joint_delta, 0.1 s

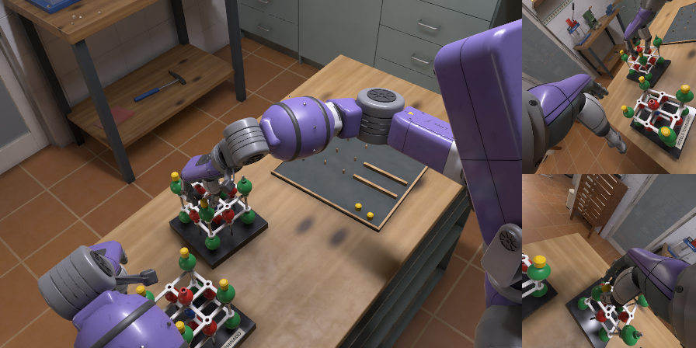R joints 104 35 -73 88 52 -78 53, 635 -139 202, 2 -1 -100, 100 -4 2, 22, tips 15 28 124, 24 65 125, 6 66 125, -10 42 58. L joints 102 25 -44 61 75 -86 -24, 645 132 277, 0 0 -100, -62 79 0, 96, tips 15 12 123, 21 -106 124, 4 -106 125, -13 -107 122. Torso joints 459. Base. Camera 246 419 978, 28 -63 -73, -93 -35 -6

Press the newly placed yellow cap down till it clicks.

R500500500500500500500506t500496499i500503500m500503500r500499506
